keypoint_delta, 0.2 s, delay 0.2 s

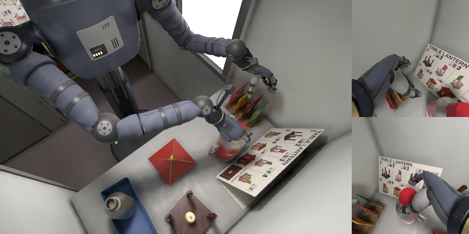R 235 756 330, 45 83 34, 60 0 -80, 76, tips 16 -1 125, 24 89 126, 7 89 125, -10 41 57, -22 41 52. L 337 732 475, 13 84 -53, -97 0 -24, 85, tips 15 4 124, 21 -97 125, 4 -97 125, -12 -97 122, -27 -95 107. Base. Camera 1064, -2 89 45, 100 2 0

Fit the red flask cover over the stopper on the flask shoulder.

R459453441491501514512500481t499493499i500512500m500512500r500499506l501497506 L499500500505499501497499499t500500500i500500500m500500500r500500500l500498499 B500500500
